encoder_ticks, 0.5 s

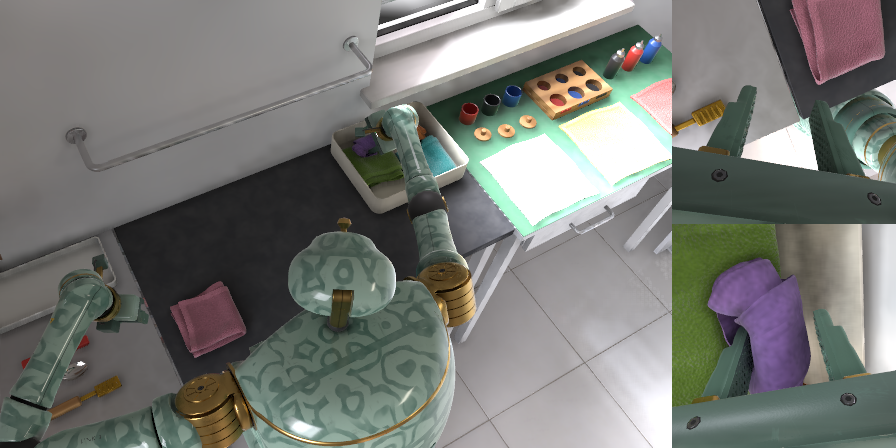R joints 66 29 -11 36 60 -78 -90, 701 -476 47, 50 6 -86, 86 2 50, 48. L joints 68 81 -47 130 130 -103 48, 391 302 207, 14 -27 -95, -54 -83 15, 45. Torso joints 285. Base. Camera -289 285 1451, 46 -32 -83, -49 -87 6
2799,2382,1924,2457,2732,1162,1026,48,2820,2965,1515,3526,3532,875,2598,45,285,0,0,2048

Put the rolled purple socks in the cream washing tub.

2748,2407,1943,2583,2759,1082,1106,52,2820,2965,1515,3526,3532,875,2598,45,285,0,0,2048
